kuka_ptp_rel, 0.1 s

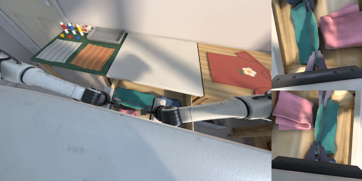R joints 71 26 -117 124 -153 65 25, 335 -11 714, 35 29 -89, 93 0 36, 12. L joints 73 57 -122 134 -156 59 8, 334 186 714, 36 -15 -92, -93 0 -36, 11. Torso joints 323. Base. Head 14 60. Camera 134 17 1275, 48 12 -87, 25 -97 0

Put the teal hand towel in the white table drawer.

R: PTP_REL {A1 0.55, A2 0.04, A3 0.26, A4 -0.94, A5 1.81, A6 -1.03, A7 -1.03}
R: GRIP(3.5)
L: PTP_REL {A1 0.64, A2 -0.44, A3 0.23, A4 -0.89, A5 1.86, A6 -0.41, A7 -1.03}
L: GRIP(5.7)
